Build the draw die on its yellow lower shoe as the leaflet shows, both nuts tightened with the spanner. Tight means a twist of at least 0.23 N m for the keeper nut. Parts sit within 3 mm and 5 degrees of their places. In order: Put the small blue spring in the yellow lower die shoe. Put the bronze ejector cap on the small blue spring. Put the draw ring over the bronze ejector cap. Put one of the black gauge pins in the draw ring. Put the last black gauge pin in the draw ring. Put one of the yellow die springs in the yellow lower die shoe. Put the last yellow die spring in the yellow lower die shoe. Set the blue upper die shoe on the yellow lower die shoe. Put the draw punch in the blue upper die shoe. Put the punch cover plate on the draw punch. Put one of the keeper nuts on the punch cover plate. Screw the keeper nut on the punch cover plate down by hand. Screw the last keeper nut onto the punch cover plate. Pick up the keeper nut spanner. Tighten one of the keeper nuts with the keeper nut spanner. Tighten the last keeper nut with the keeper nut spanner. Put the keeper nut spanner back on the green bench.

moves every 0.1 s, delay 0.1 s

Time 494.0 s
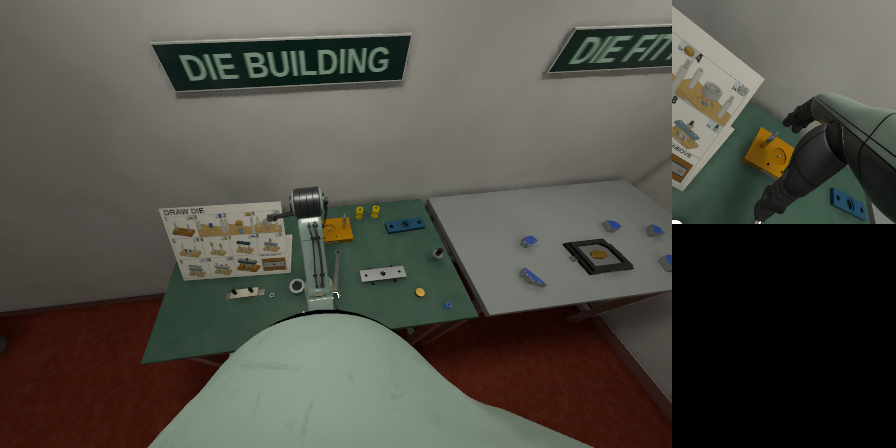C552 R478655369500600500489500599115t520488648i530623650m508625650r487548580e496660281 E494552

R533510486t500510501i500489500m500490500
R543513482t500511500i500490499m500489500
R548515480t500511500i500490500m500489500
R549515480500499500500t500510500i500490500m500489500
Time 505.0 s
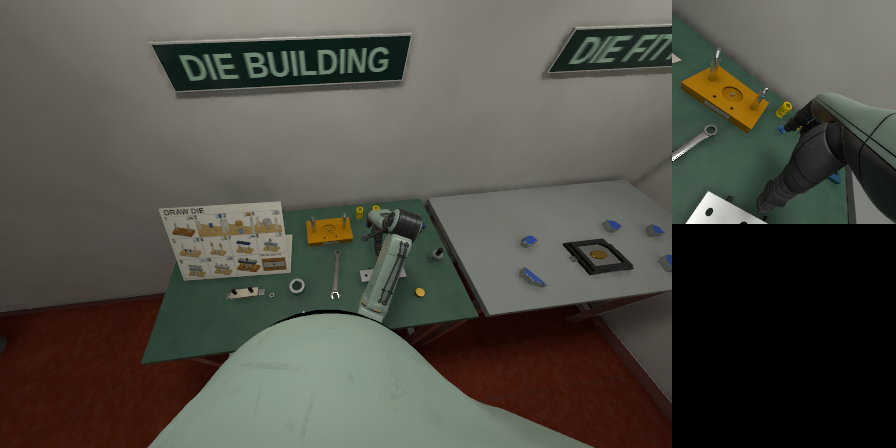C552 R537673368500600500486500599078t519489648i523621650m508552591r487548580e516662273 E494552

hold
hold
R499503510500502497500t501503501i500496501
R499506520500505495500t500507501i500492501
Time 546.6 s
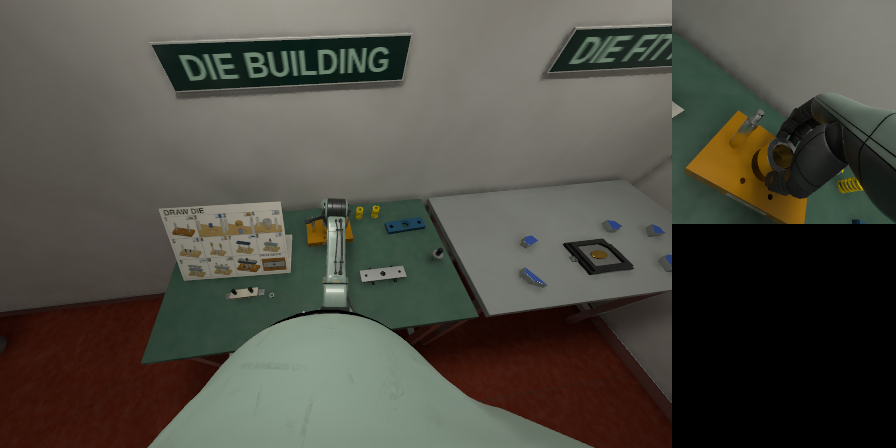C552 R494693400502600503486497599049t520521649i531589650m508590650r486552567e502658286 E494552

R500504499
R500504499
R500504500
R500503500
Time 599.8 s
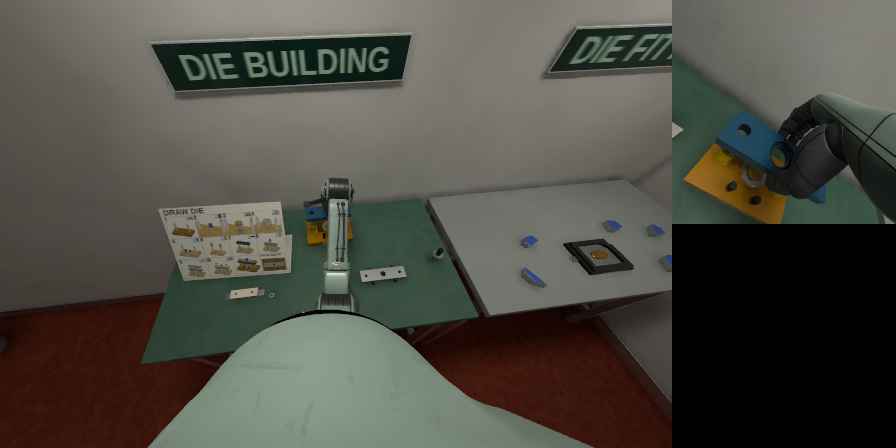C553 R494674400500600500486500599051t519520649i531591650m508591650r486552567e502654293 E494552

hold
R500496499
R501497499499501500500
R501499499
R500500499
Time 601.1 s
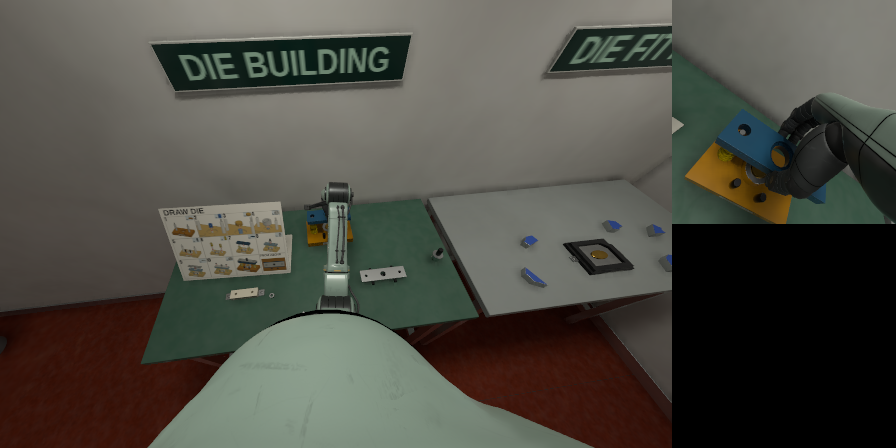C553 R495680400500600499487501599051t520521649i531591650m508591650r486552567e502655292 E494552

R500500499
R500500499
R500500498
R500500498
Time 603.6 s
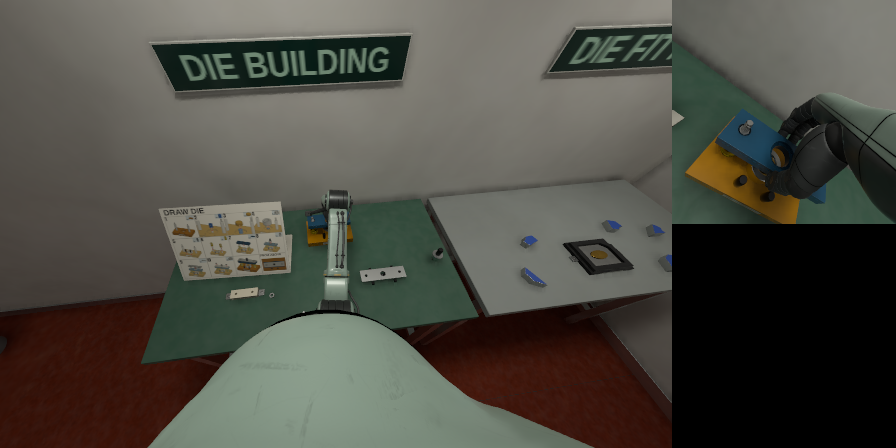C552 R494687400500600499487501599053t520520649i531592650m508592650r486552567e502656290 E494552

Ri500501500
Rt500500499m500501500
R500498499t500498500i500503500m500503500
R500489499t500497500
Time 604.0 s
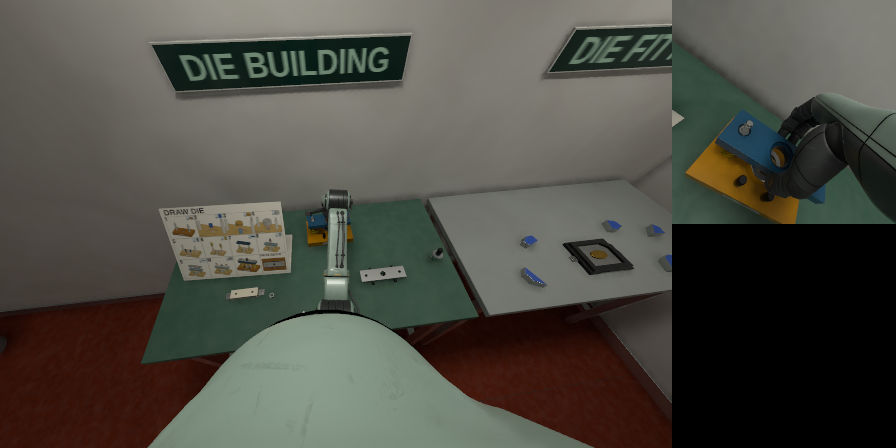C552 R494686400500600499487501599056t520518649i531594650m508594650r486552567e502656290 E494552

R503479499t500503500i499500500m500499500r500496513
R513472496t500507500m500499500
R526471492t500511500i500499500
R539478488t500507500i500496500m500496499r500500502
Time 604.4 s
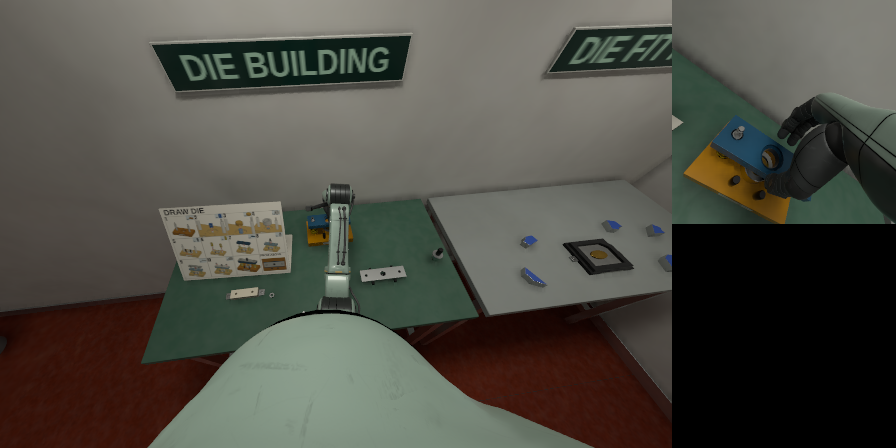C552 R498676399500600499487500599054t520521649i530595650m508595650r486548579e505655292 E494552

R548487485t501519496i499488498m499488497r500501497
R551494484t500499500i500497500m500497500r500501500
R552498485t500499501i500498501m500497501r500500501
R552500485t499494502i501498501m500498502
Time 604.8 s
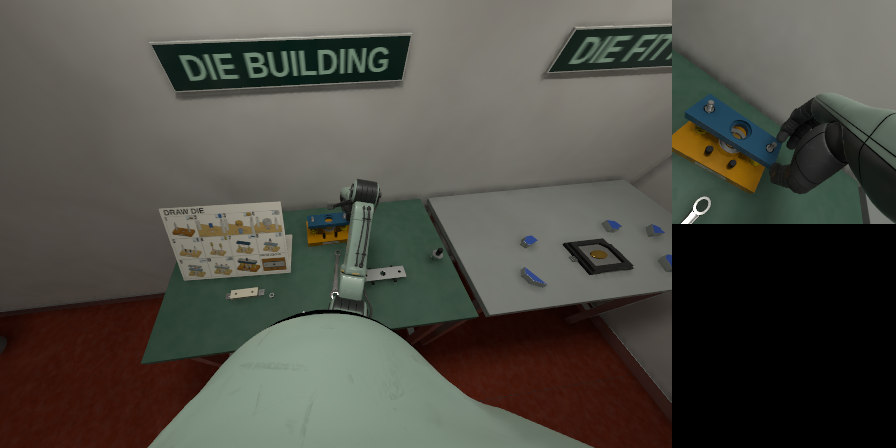C552 R519671393500600500486500599037t520532648i530588650m508588649r486549578e513656290 E494552

R551502484i500495500m500495500
R551503484t501511498i500493499m500494499r500500499
R551504485t500501500i500498500m500499500r500500501
R551505485
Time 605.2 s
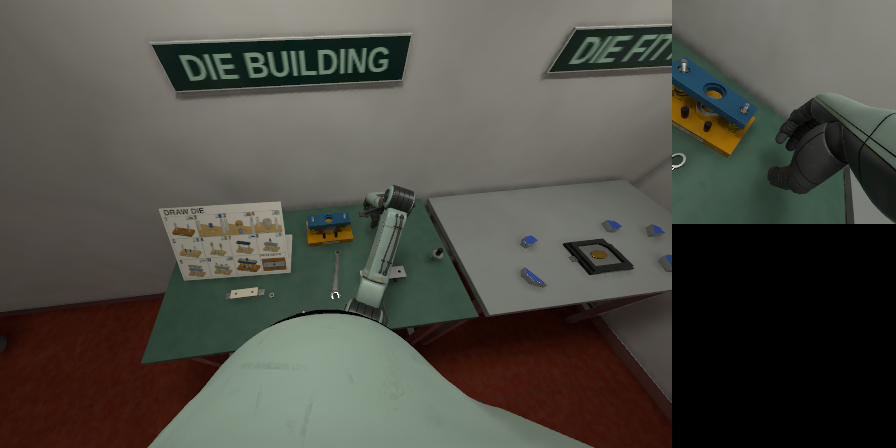C552 R542672386500600499486501599030t520533648i531583650m508583650r486548579e522655288 E494552

R551507484r500500501
R551507485t500497500
R551507485
R551509485501500499500
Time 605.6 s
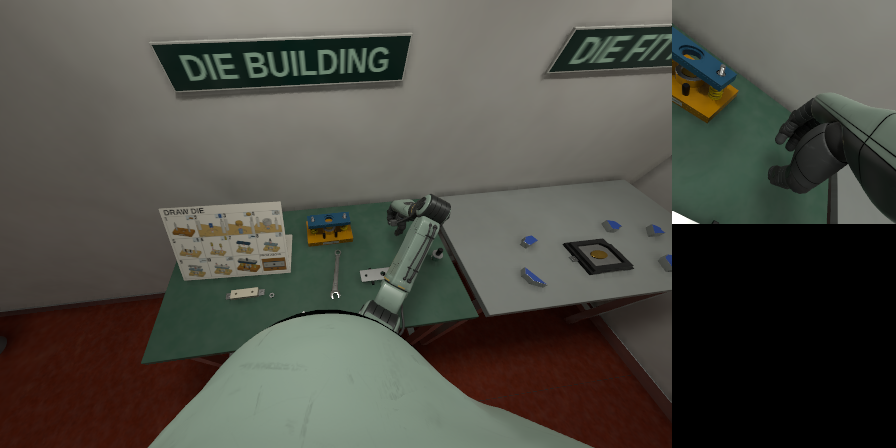C552 R565675379499600499486501599035t519529649i531583650m508584650r486548580e532653286 E494552

R551510485
R550510485
R549512484
R549513485
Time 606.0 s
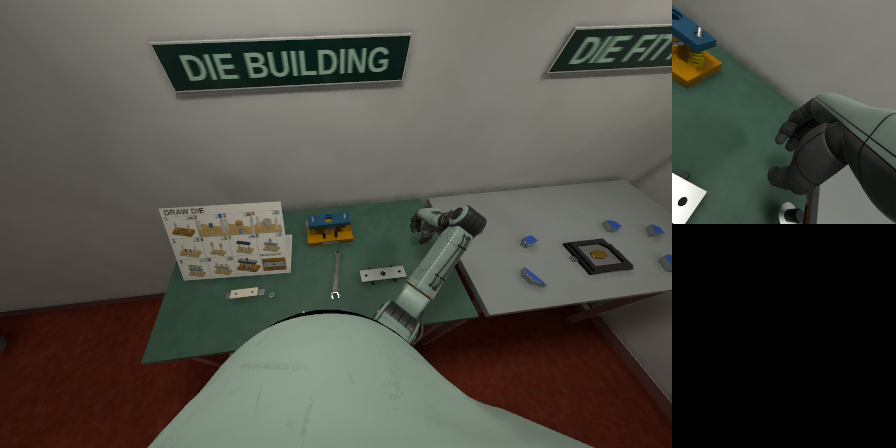C552 R585679374500600500486500599036t519528649i531583650m508584650r486548580e540651285 E494552

R546514486
R536515489
R524513493
R511507496
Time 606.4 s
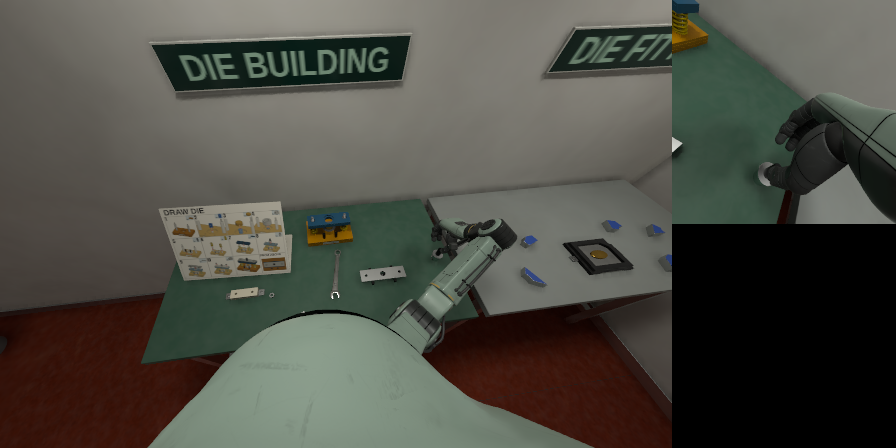C552 R606686367499600500486500599036t519528649i531583650m508584650r486548580e551645284 E494552

R502501499500500499500
hold
R499500500
hold
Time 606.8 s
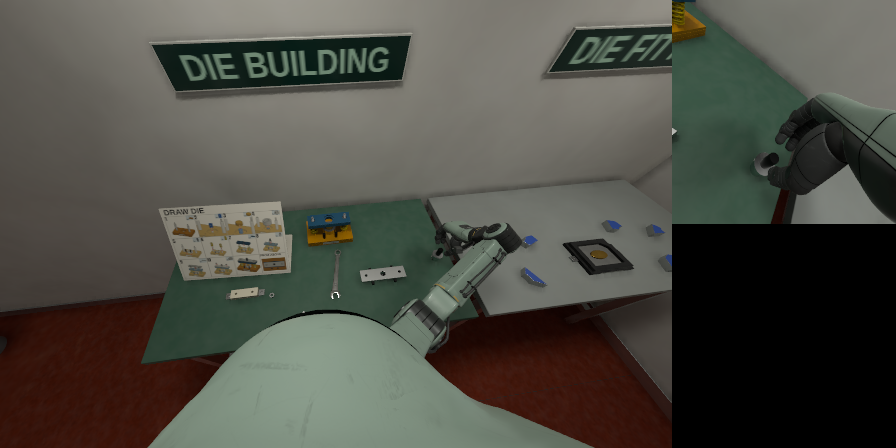C552 R608687367500600500486500599036t519528649i531583650m508584650r486548580e552645284 E494552

hold
R500500501
hold
R499500501
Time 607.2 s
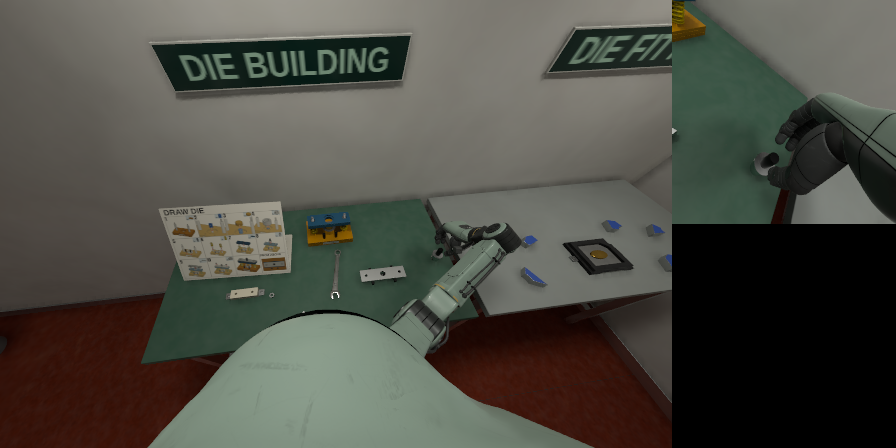C552 R608687367500600500486500599036t519528649i531583650m508584650r486548580e551645284 E494552

hold
R500500500
hold
R500505500
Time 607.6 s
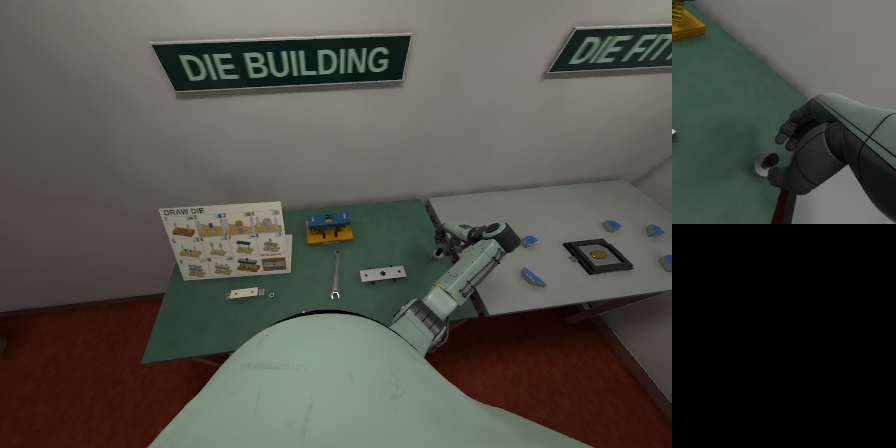C552 R608688367500600500486500599036t519528649i531583650m508584650r486548580e551645284 E494552

R500513500
R500517500
R500518500
R500513500
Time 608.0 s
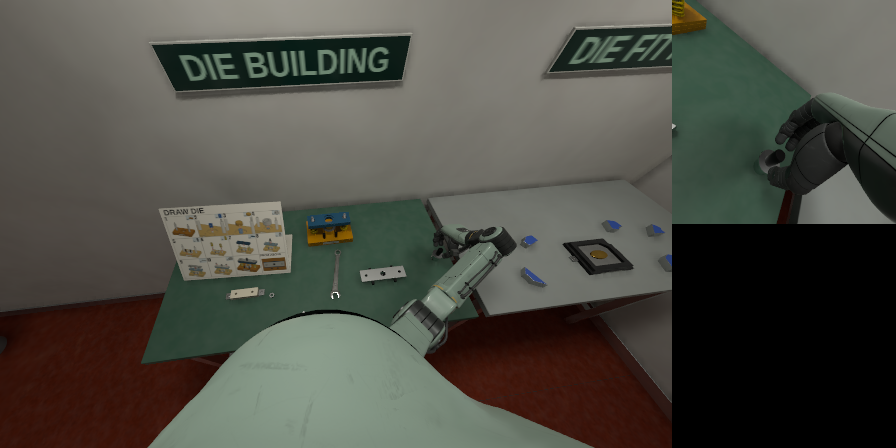C552 R608694367500600500486500599036t519528649i531583650m508584650r486548580e551645283 E494552

hold
hold
Rt500502500i500497500m500497500
Rt500505500i500494500m500494500
Rt500505500i500494500
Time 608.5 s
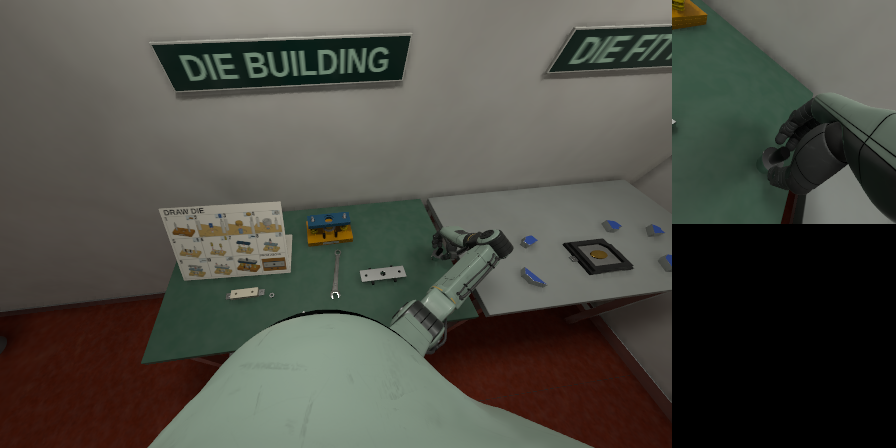C552 R608696367500600500486500599034t520529649i531582650m508583650r486548580e551646283 E494552

Rt500505500i500494500m500494500
Rt500504500i500494500m500494500
Rt500504500i500494500m500494500
Rt500504500i500494500m500494500
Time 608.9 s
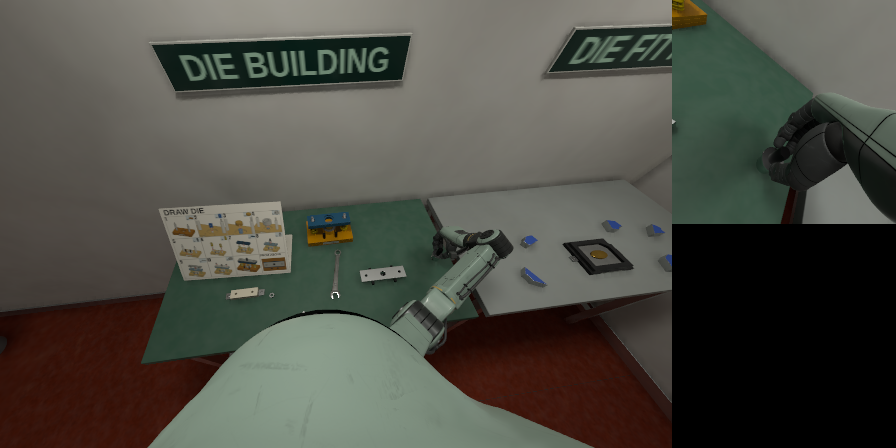C552 R608696367500600500486500599020t520535649i531574650m508575650r486548580e551646283 E494552

Rt500504500m500494500
Rt500504500i500499499m500494499
Rt499500500m500494499
Rt500505498i499495498m500498498r500500499
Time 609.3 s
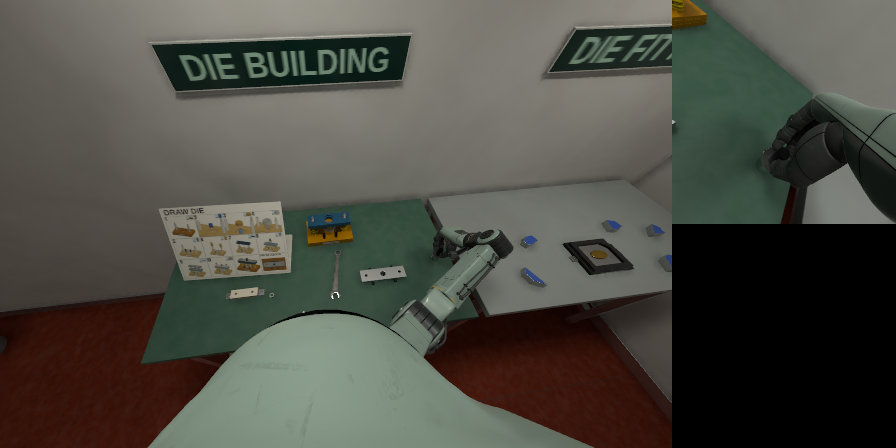C552 R608696367500600500486500599013t520538649i531571651m508569650r486548580e551646283 E494552

Rt501513496i498491498m500495497r500500496
Rt501516495i499491498m500495497
Rr500500496
Rr500500497
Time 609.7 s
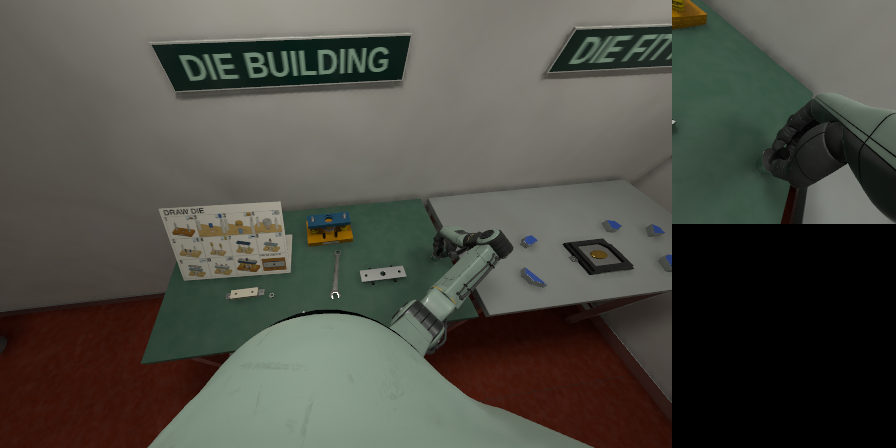C552 R608696367500600500486500599010t520539648i531570650m508568650r486548577e551646283 E494552

Rm499494497r500500497
Ri498492497r500500497
Rt502515496r500501497
Ri498491497m500493497r500501497
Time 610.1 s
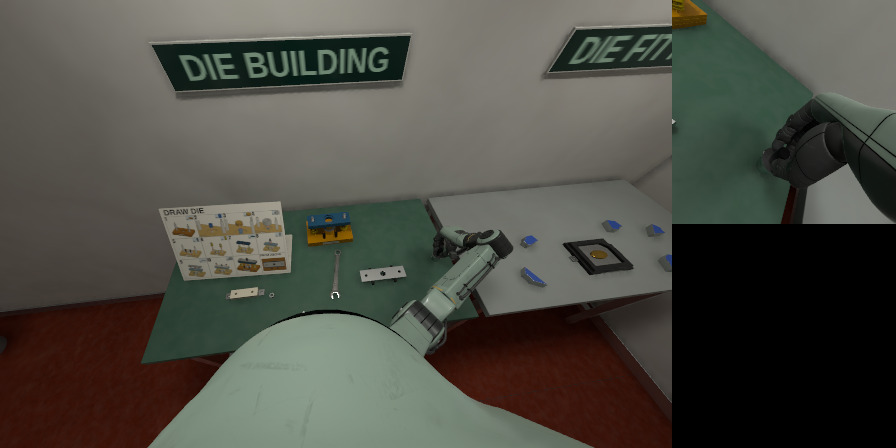C552 R608696367500600500486500599010t519540648i532569650m508568649r486548573e551646283 E494552

Rt502516495r500501497
R500499500r500501497
hold
Rt502517495i497491497r500501498
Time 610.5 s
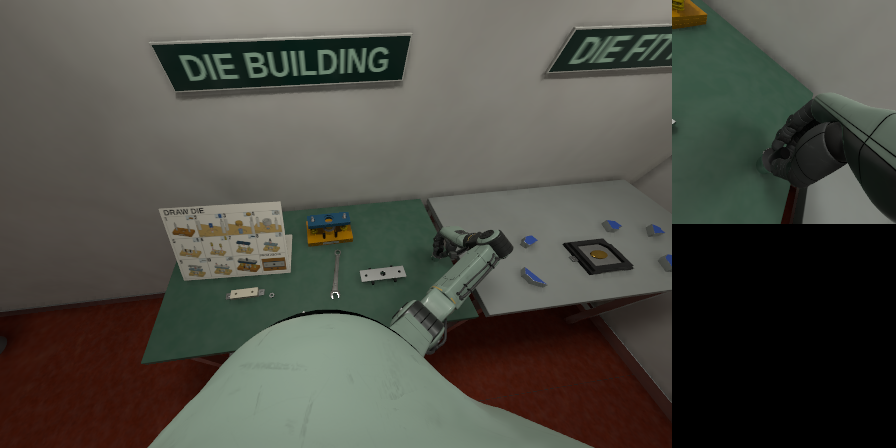C552 R608696367500600500486500599009t520540648i532569650m508568650r486550569e551646283 E494552

Ri497490497r500502499
Rm499492496
R497492501t502518494i498489496
R492483502
R481475506t503519494
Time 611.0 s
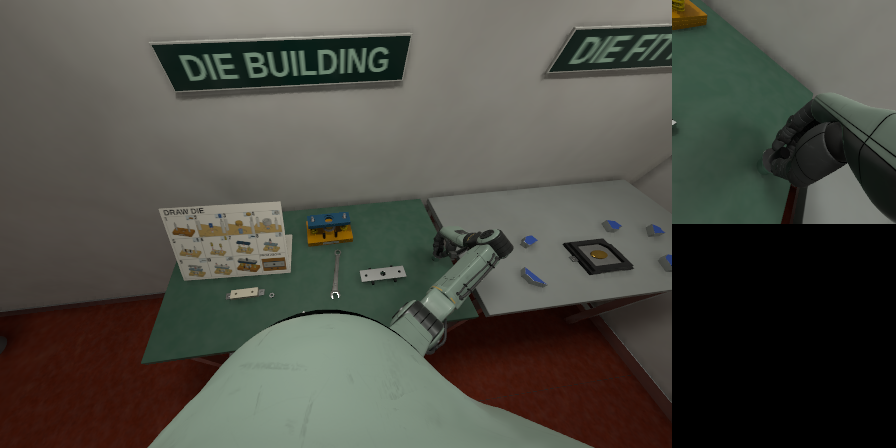C552 R607694367500600500486500599009t520540648i531569650m508568649r486552567e550646283 E494552

R467471510
R457471512
R454474513
R453478514
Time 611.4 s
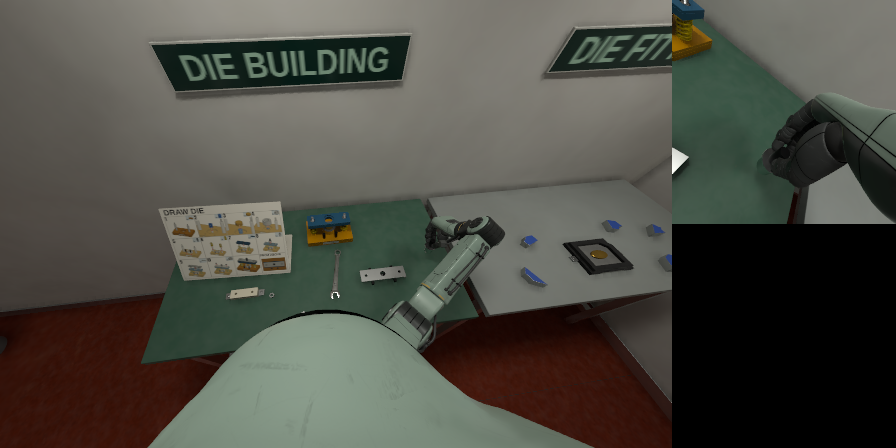C552 R592682372501600500486500599009t520540648i532569650m508568649r486552567e541650284 E494552

R453480515
R452481515
R452482514
R451483514
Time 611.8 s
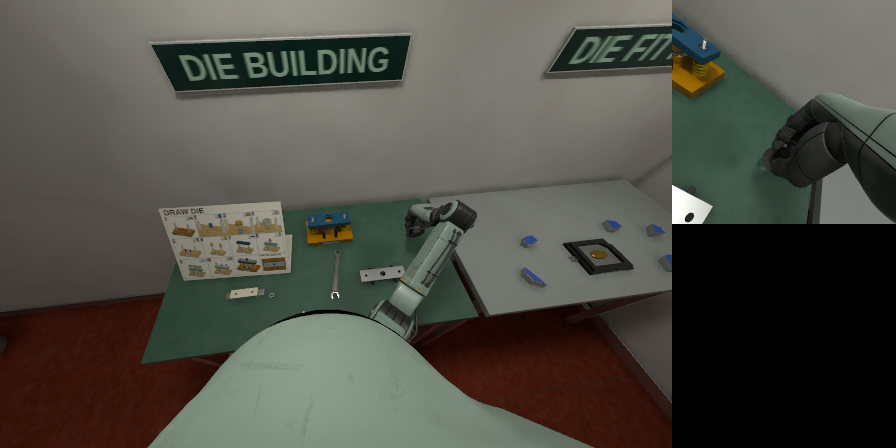C552 R571673378501600500486500599009t520540648i532569650m508568649r486552567e532653286 E494552

R451483514
R451484515
R451486514
R451487514
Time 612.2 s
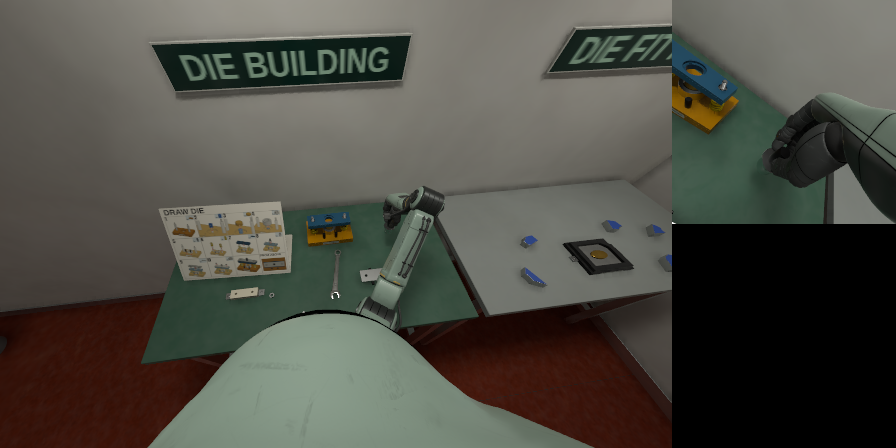C552 R549667384501600500486500599009t520540648i532569650m508568649r486552567e524654290 E494552

R450487515
R450489515
R450490515
R450492515
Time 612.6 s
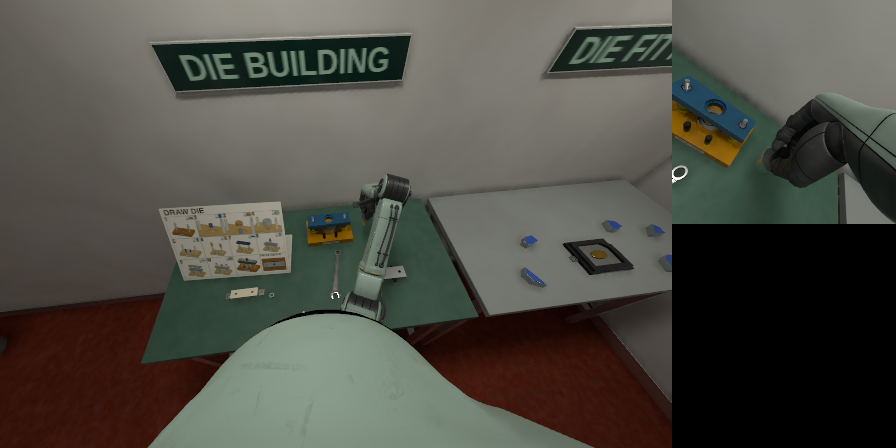C552 R527662391501600500486500599009t520540648i532569650m508568649r486552567e515653294 E494552

R450494515
R450499514
R451505514
R461512511
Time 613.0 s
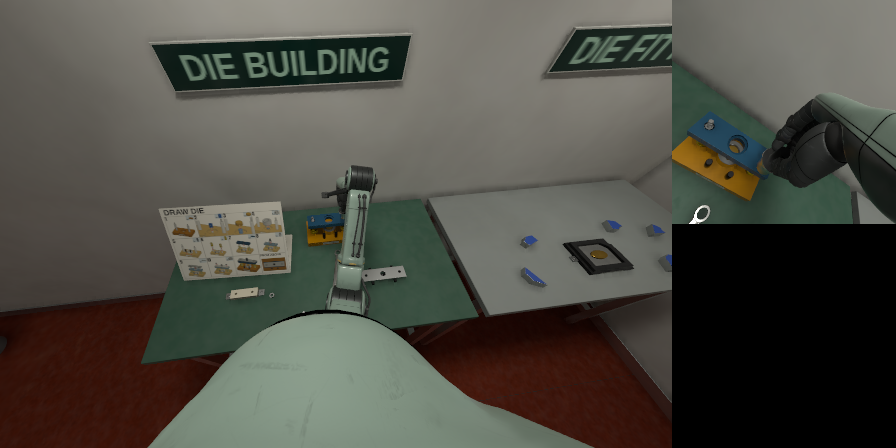C552 R504661398501600499486501599009t520540648i532569650m508568649r486552567e505652298 E494552

R476517506
R490515502
R497506500
Ri497488496m500492497
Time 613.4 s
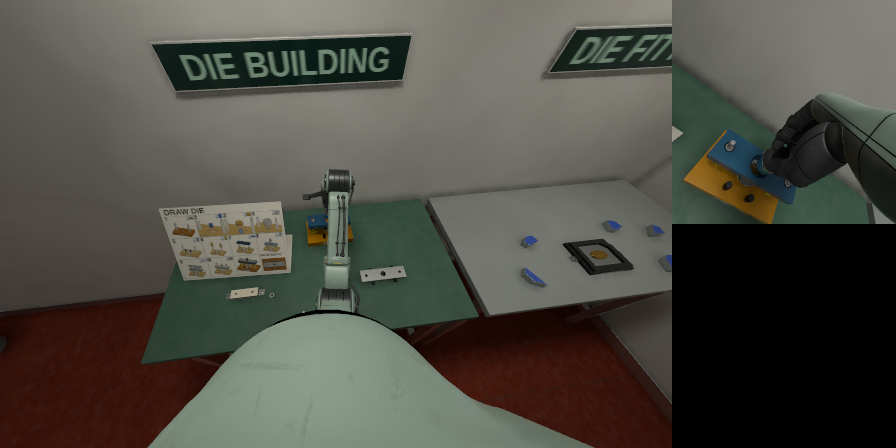C552 R495668400501600499486501599009t520540648i532569650m508568649r486552567e502653296 E494552

hold
hold
R501500501
R501502501
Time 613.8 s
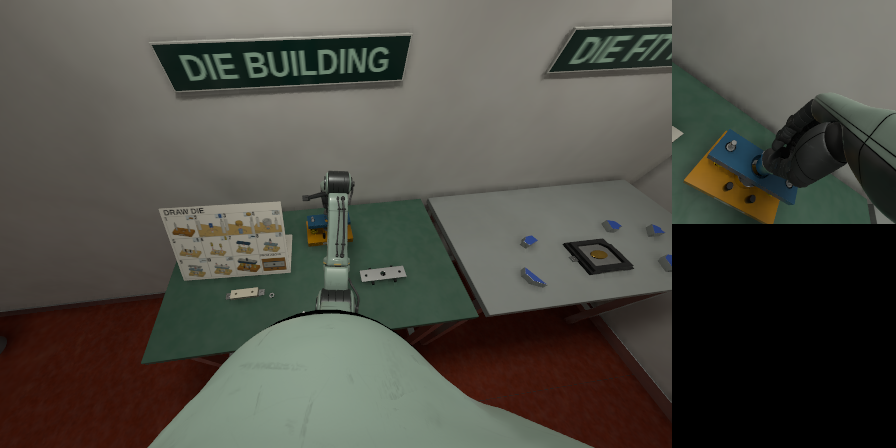C552 R495668400500600500486500599009t520540648i531569651m508568650r486552567e502653296 E494552

R500503500
R500504500
R500504500
R500503499
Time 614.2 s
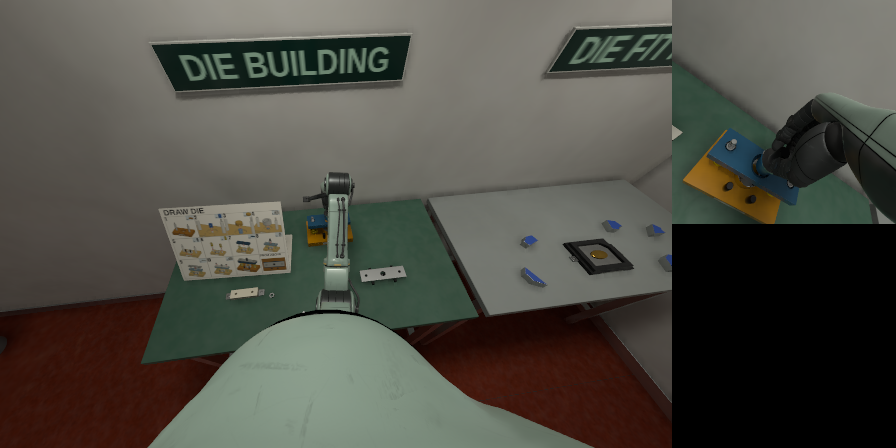C552 R495670401500600500486500599009t520540648i531569651m508568650r486552567e502653296 E494552

R500503499
R500504500
R500504500
R500504499
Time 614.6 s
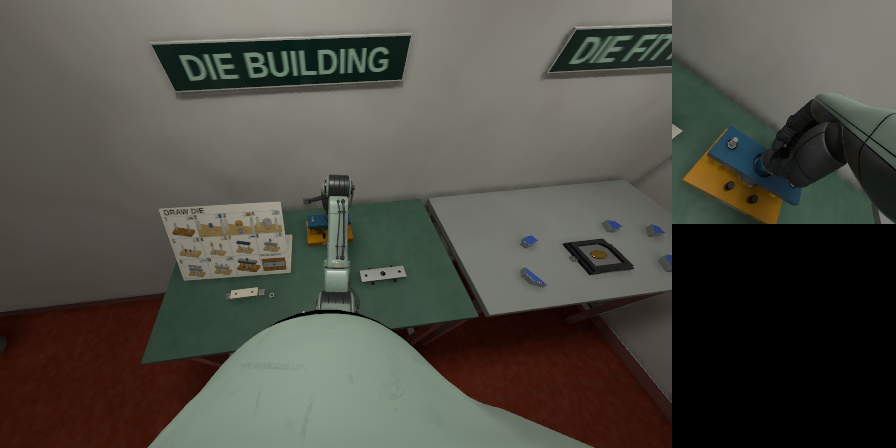C552 R495672401500600500486500599009t520540648i531569651m508568650r486552567e502654295 E494552

R500504499
R500504500
R500504500
R500504499
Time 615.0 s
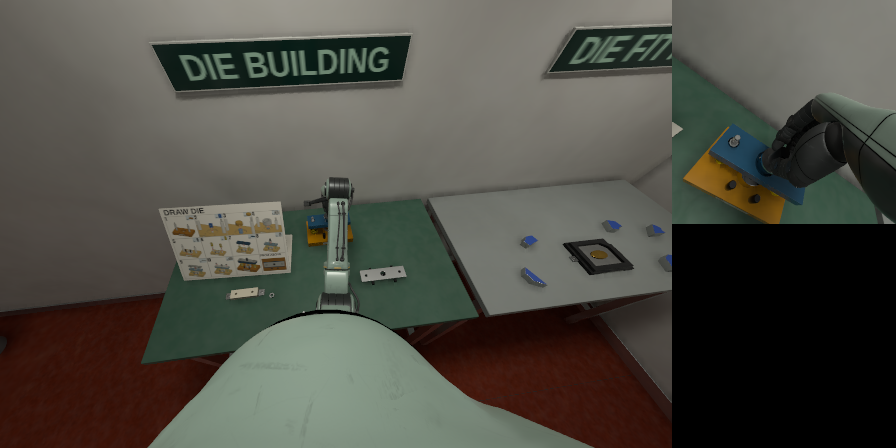C552 R495674401500600500486500599009t520540648i531569651m508568650r486552567e502654294 E494552

R500504499
R500503500
R500503500
R500503500
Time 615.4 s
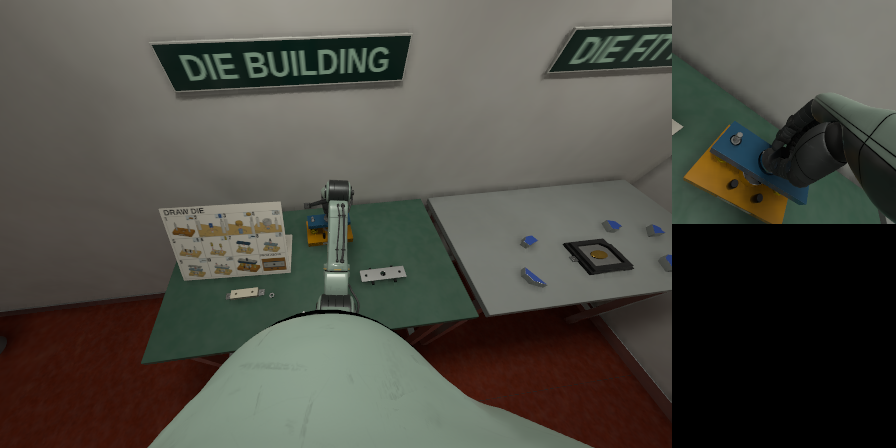C552 R495677400500600500486500599009t520540648i531569651m508568650r486552567e502655293 E494552

R500504500
R500504500
R500503499
hold
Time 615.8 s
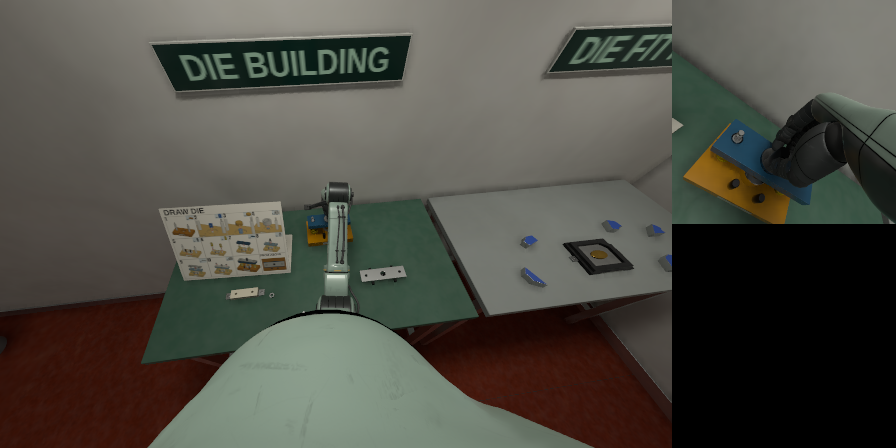C552 R495679401500600500486500599009t520540648i531569651m508568650r486552567e502655292 E494552

hold
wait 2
R500500500t501513496i498491497m500495498
Rt500504499i499497499m500499499
Rt500499500i500501500m500501500
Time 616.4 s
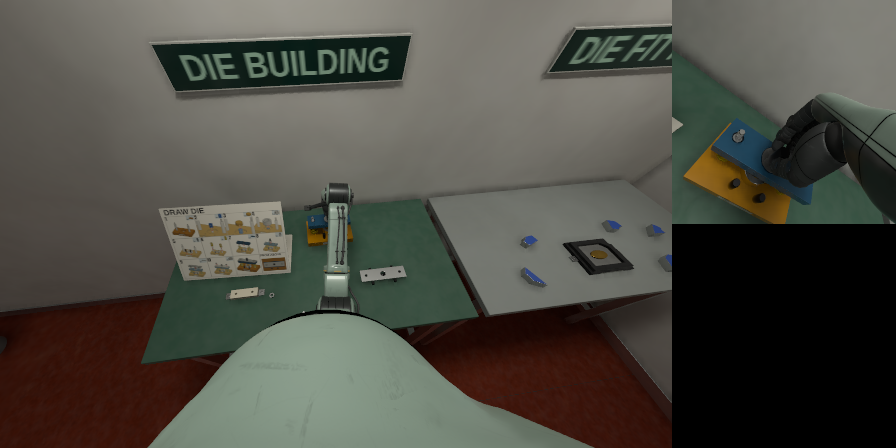C552 R495679401500600500486500599009t520540648i531569651m508568650r486552567e502655292 E494552

hold
Ri500501500m500501500
Rt500500499i500501500m500501500
Rt500498500i500503500m500503500
Rt500498500i500503500m500504500
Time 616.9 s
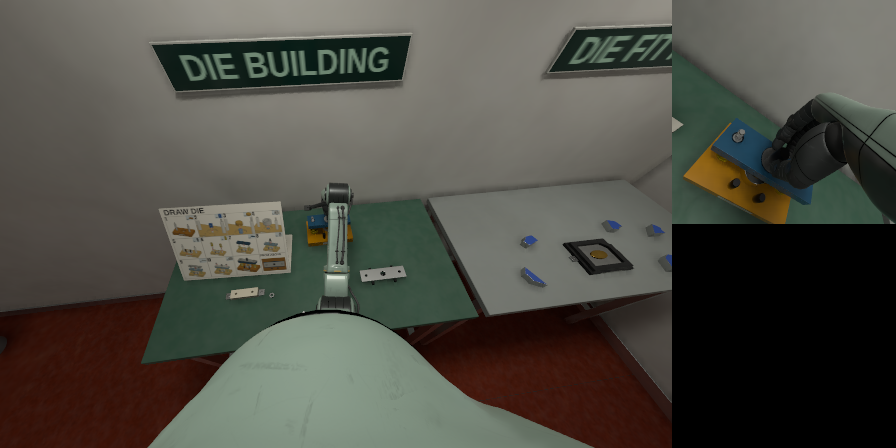C552 R495679401500600500486500599014t520537648i532571651m508570650r486552567e502655292 E494552

Rt500498500m500503500
Rt500499500i500502500m500503500r500498503
R500498500t500501500i499501499r500497507
R500489500t500502500m500501500r500497508
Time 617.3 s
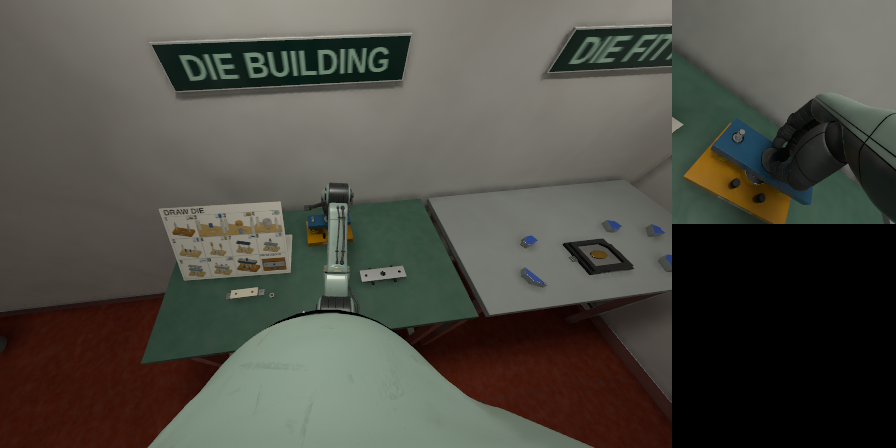C552 R495679401500600500486500599019t520536648i531575650m508574650r486550571e502655292 E494552

R501480499t499500500i499502500m500503500r500498507
R504477496t500496500i500506500m500506500r500500505
R510479491t500492500i500509500m500509500
R520490481t500489500i500510500m500510500r500500502
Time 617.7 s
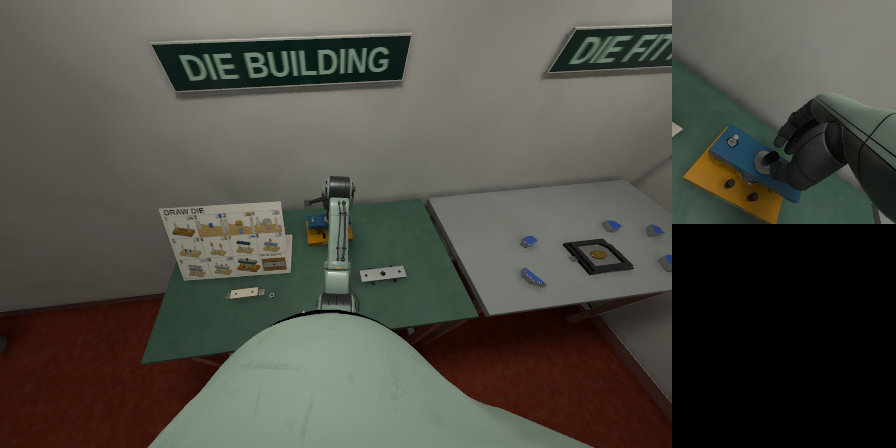C552 R497670399500600500486500599028t520533649i531580650m508580650r486549578e503654294 E494552

R529501472t500489500i500511500m500511500
R534509467t500488500i500511500m500511500
R535513466t500490500i500510500m500510500
R534517467t500493500
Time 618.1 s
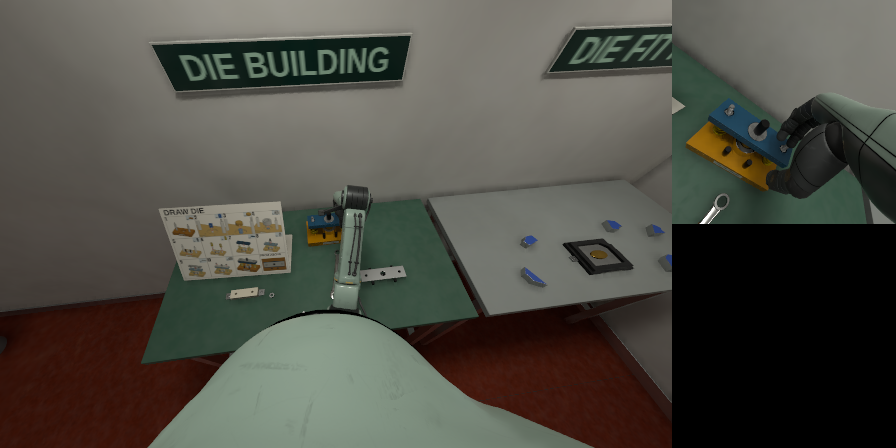C552 R511672385500600501486499599055t520519649i531594650m508594650r487548579e508660283 E494552

R533519468
R533520468
R533520468
R532521469
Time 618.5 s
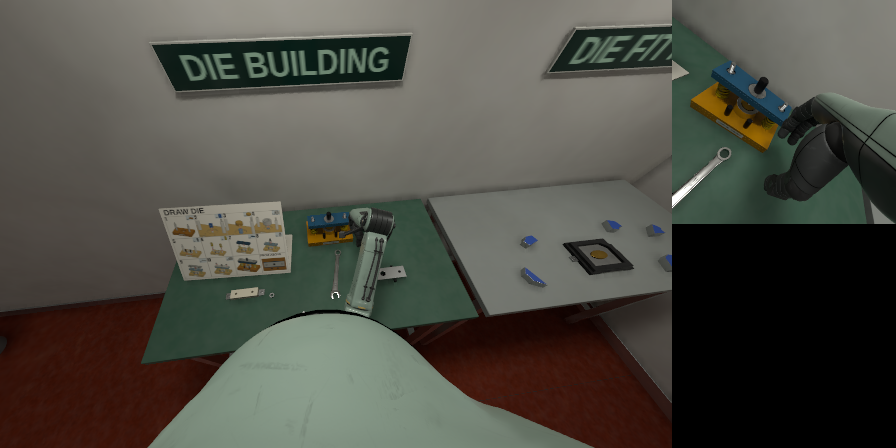C552 R526681371500600500486500599062t519516649i531596650m508597650r487548579e510664269 E494552

R532522469
R532523469
R531524470
R530526471499501500500
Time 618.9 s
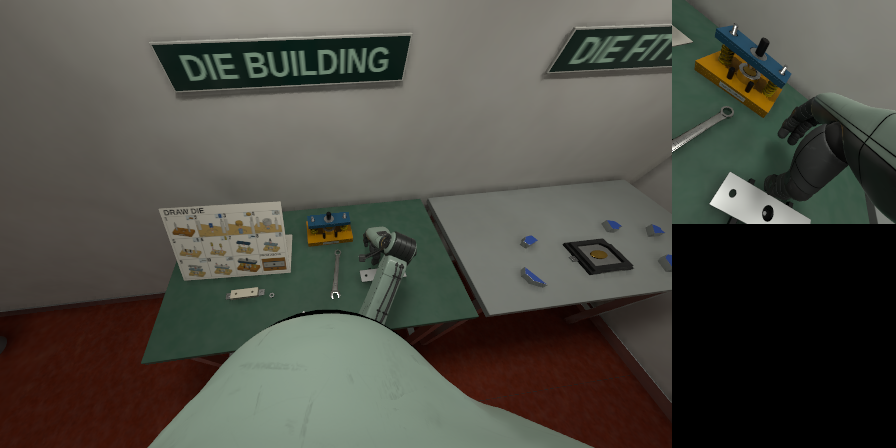C552 R540691357500600500486500599062t519516649i531597650m508597650r487548579e510666258 E494552

R527526473
R520523480
R512518488
R505510495500500499500
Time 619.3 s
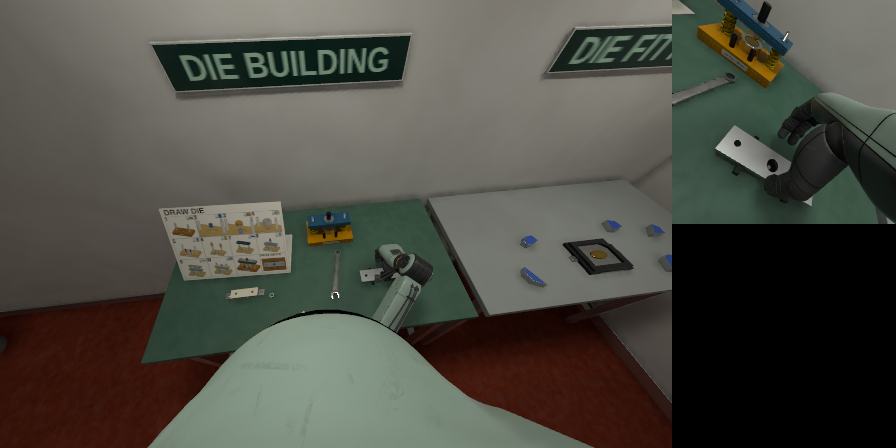C552 R549701348499600500487500599062t519516649i531597650m508597650r487548579e509667253 E494552

hold
hold
R500500500
R500504500
